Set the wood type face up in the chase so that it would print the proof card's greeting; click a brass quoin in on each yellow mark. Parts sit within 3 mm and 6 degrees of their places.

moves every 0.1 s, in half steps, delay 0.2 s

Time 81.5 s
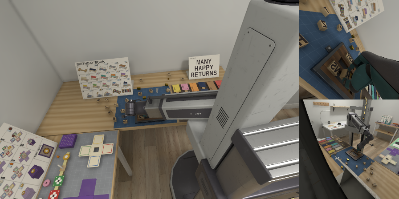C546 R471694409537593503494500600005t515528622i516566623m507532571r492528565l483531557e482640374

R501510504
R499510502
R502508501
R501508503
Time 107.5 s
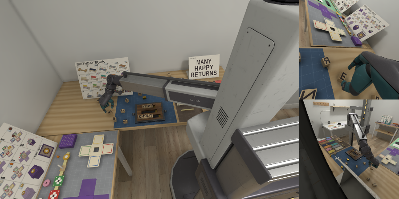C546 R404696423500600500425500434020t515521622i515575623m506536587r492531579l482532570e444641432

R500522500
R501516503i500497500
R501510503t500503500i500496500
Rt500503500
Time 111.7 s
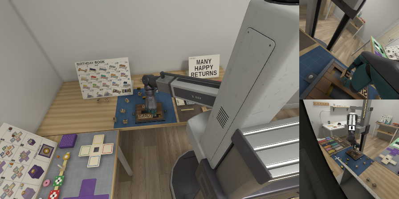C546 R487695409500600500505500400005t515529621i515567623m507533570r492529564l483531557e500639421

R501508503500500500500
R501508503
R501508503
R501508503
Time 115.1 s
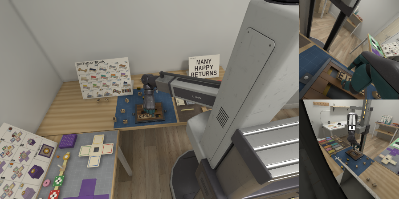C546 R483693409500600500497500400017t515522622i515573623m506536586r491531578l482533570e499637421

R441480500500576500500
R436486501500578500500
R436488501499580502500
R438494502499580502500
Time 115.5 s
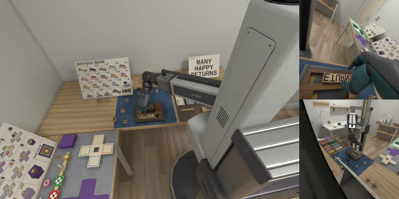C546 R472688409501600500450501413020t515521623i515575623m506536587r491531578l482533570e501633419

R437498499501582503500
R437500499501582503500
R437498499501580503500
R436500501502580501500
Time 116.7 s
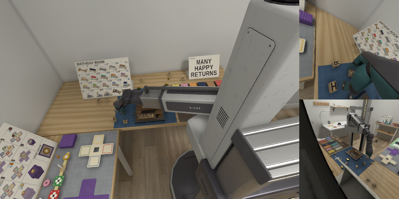C546 R428688408501600498430502572020t516521623i515575623m506536587r491531578l482533570e474633384

R461520501503548499500
R477516500502530501500
R489510500500514500500
R497504501500506500500
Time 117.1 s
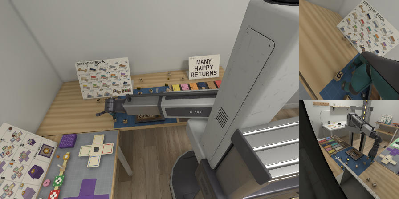C546 R417693407500600500471500596020t516521623i515575623m506536587r491531578l482533570e453638377

hold
hold
hold
hold
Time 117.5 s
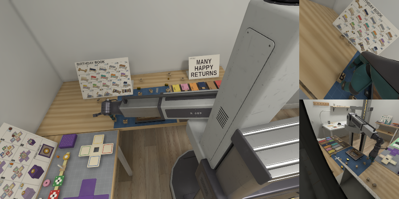C546 R415694407500600500477500597020t516521623i515575623m506536587r491531578l482533570e450639376

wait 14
R499506502
R499512504
R499518504
R501522504t500504499i500492499
R501524503t499507499i500489499
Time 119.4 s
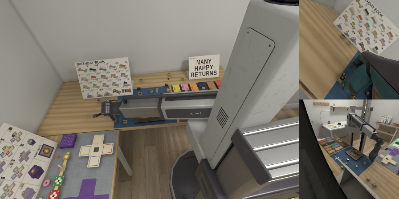C546 R415696407500600500477500597020t516521623i515575623m506536587r491531578l482533570e450640376

R501520503
R501514503i500497500
R501510503t501500500i500502500
R502506501t501507498i501495499m500500498r500499498l501500499
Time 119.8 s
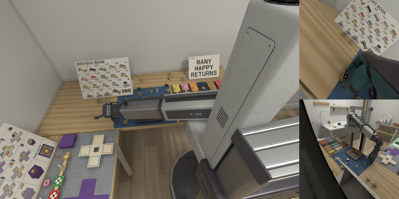C546 R415701408500600500477500597011t515525622i515566623m506536587r491531578l482533570e449645377

Rt502513496i502486497m500498496r500499496l501499496
Rt502517495i503482496
Rt501516495i502484496m500498496r500499496l501499496
Rt501517495i502484496m501498496r500499496l501500496
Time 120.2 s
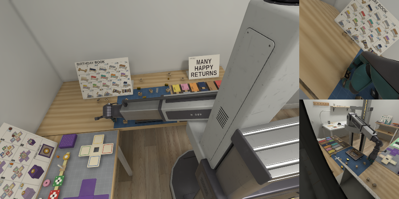C546 R415702407500600500477500597008t515527621i515565623m506535584r492531576l482532568e449646376

Rm501498496r500499496
Rm501499496r500499496l501500496
Rm500499496r500499496l501500496
R501498503m500499496r500499496
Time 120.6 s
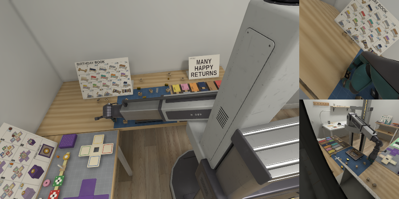C546 R415702407500600500477500597007t515527621i515565622m507533579r492529571l483532562e449646376

R501492503m500499496r500499496l500500496
R501484503m500499496r500499496
R506472502500494500500
R514462503500486500500m500500497r500500497
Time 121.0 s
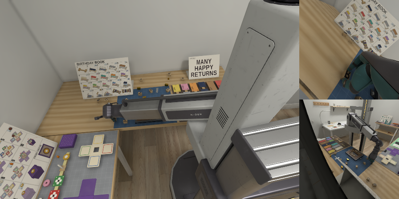C546 R415701407500600500477500597006t515527621i515565622m507532575r492528568l483531558e449645376

R528458504500472500500
R542458502498456499500
R556462503498438499500m500501498r500501498
R568470505499426502500
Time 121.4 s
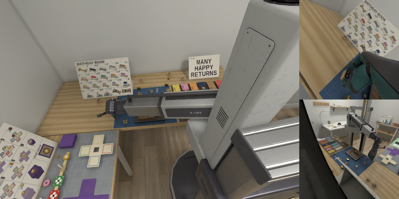C546 R419693407500600500461500592006t515527621i515565622m507532572r492528565l483531557e456639377

R575478505499420502500
R577484504499418502500
R577490504497418501500
R575494505497418501500
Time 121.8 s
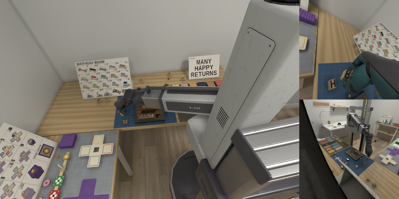C546 R434687408501600500418500557007t515527621i515565622m507533570r492529564l483531557e479633385

R575496505497416501500
R575498505497416501500
R575500505497418501500
R575500503498416499500
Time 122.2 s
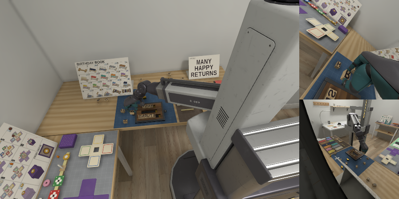C546 R451686408500600501400500497007t515527621i515565622m507533570r492529564l483531557e498631398

R575500503496416499500
R575504505496416499500
R575508505499418497500
R575514505499418497500
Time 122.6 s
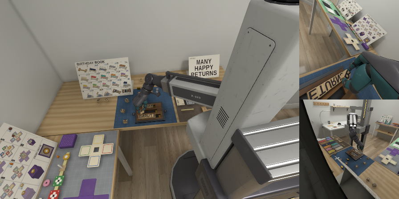C546 R469687409499600501427500432007t515527621i515565622m507533570r492529564l483531557e507632414

R575520505497418497500
R572524506498422495500
R558524503499436496500
R544522503499450497500
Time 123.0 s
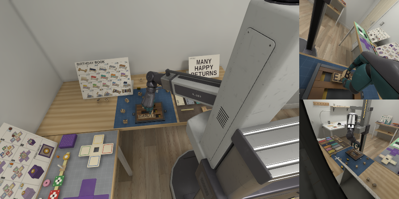C546 R483690409498600500472500404007t515527621i515565622m507533570r492529564l483531557e507634420

R529518502499468497500
R514512503499484496500
R506506502
hold
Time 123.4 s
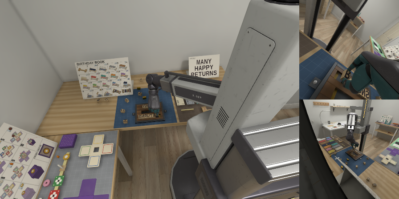C546 R492694409499600500504500400007t515527621i515565622m507533570r492529564l483531557e506638421

hold
hold
R501504503501502498500t503517495
R501508503503504499500
R502510501
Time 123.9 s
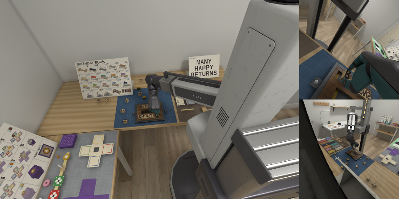C546 R492695409501600500505500400007t515527621i515565622m507533570r492529564l483531557e505639421

R504510501
R501508503
R501508503
R501508503
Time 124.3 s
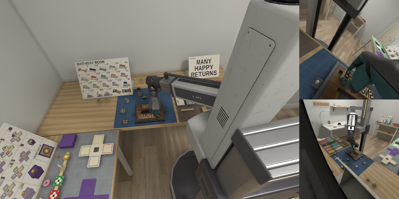C546 R492697409501600501504501400006t516527622i515565622m507533570r492529564l483531557e505640420

R501508503
R501508503
R502508501
R497508501
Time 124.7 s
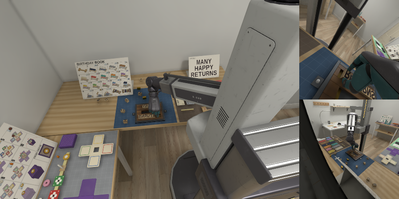C546 R492699409501600501504501400006t516527622i515565623m507533570r492529564l483531557e505642420

R495506502
R497504501
hold
hold
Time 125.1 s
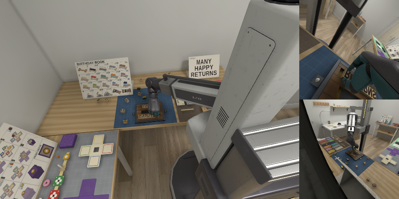C546 R491701409501600501504501400006t516527622i515565623m507533570r492529564l483531557e504643420

R499498502t501513496i502488497
Rt500504499i500496499
Rt500499500i500501500r500501500
Rr500500501
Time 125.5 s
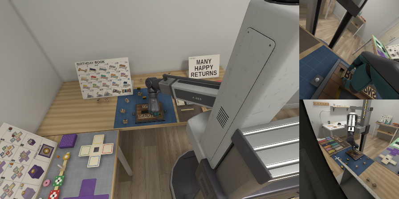C546 R491701409501600501504501400007t516527622i515565622m507533570r492529564l483531557e504643420

Rt500499500i500501500r500499500
Rr500500499
Rt500498500i500502500r500500499
R501500503
hold
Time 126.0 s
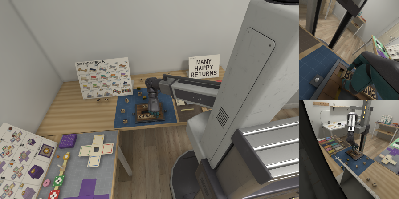C546 R491701409501600501504501400010t515525622i515567623m507533570r492529565l483531557e504643420

Ri500502500m500501504r500500503l499501504
Ri500502500m499501510r499500503l500500508
Ri500503500m499500510r499501509l500500510
R501498503m499502509l500500506
R501496503m500503505l500501504
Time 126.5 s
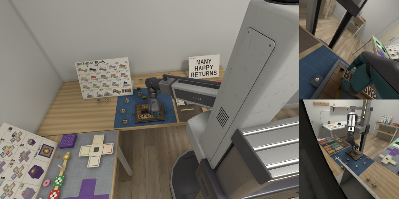C546 R491701409501600501504501400013t515524622i515570623m507533574r492529567l482532560e504643420

R501492503m500503505r500501503l500501502
R501484503m500501503r500501503l500501502
R501476503500502500500t500497500i500503500m500501502l500501502
R499470510500508500500m500500502r500501502l500500504
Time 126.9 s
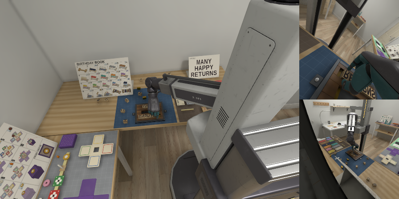C546 R491700409501600501504501400015t515523622i515572623m506536583r492530575l482532566e504642420

R494466523498518499500
R489468543498534499500l500500501
R484474558500548500500l500500501
R480478574501562498500
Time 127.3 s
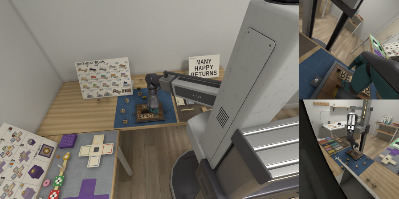C546 R490693412501600501496501400019t515521622i516574623m506536586r492531578l482532570e505637423

R476482587499572497500
R474484593498576499500
R476488593500578500500
R476494593500578500500
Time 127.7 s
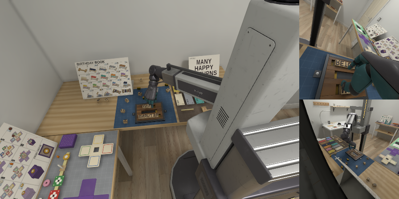C546 R485688427503600499453501412020t515521622i516575623m506536587r492531578l482532570e510633435

R474496593500578500500
R474498593500578500500
R476500593500578500500
R476500591500576500500
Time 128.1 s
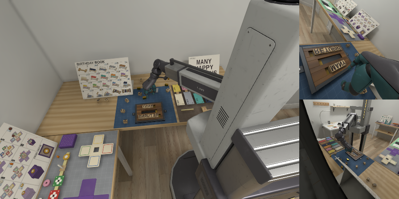C546 R479686447503600496412501453020t515521622i516575623m506536587r492531578l482532570e515632445

R476500591500578500500
R474500591502578501500
R474502591502578501500
R474504591502578501500
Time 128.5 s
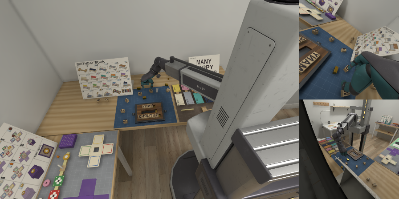C546 R474686467501600493401501511020t515521622i516575623m506536587r492531578l482532570e515632451

R474506591502578501500
R474510591502578501500
R474514591502578501500
R474518586504574501500
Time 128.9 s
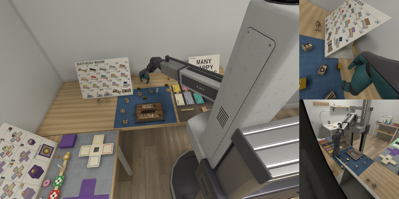C546 R467687490496600493429502571020t515521622i516575623m506536587r492531578l482532570e504634457

R476522581504570501500
R481522567504560501500
R484520552503546499500
R491516533503528499500
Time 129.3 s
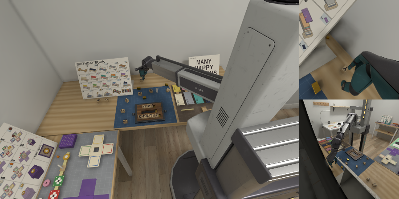C546 R461691509492600497477501597020t515521622i516575623m506536587r492531578l482532570e490638466

R497510516503514499500
R500506506
hold
R502500501500500500500
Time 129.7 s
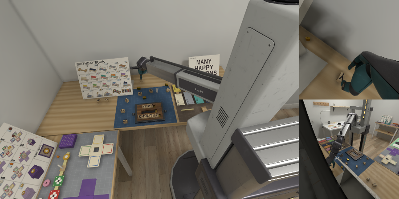C546 R459694515491600499495500600020t515521622i516575623m506536587r492531578l482532570e485640468

hold
R502500501
R500506500
R499512502
R499518502499502502500
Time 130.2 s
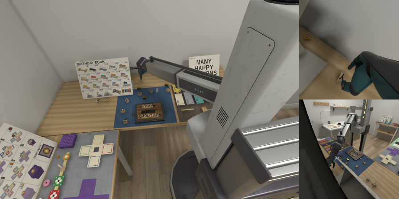C546 R459695515492600499496500600020t515521622i516575623m506536587r492531578l482532570e485641468

R500522500t500501500
R500522500t500505500i500497500
R499520502
R499516502
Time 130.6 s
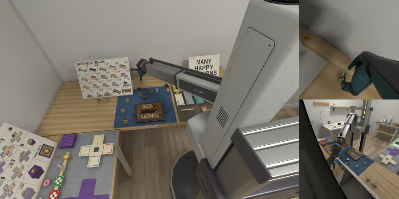C546 R459699515491600499496500600019t515521622i516575623m506536587r492531578l482532570e484645468

R500510500t499504500i499498500
R500504500i499498500
Rt500503500
Rt500504500i500498500
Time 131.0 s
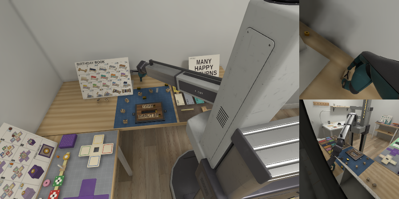C546 R459702515491600499497500600013t515526622i515572623m506536587r492531578l482532570e484647469

Rt500504500i500498500
Rt500504500
Rt501503499i501498500
Rt501509497i502490499m500499497r500499497l501500498
Rt502515494i503483497m500498496r500499496l502499496
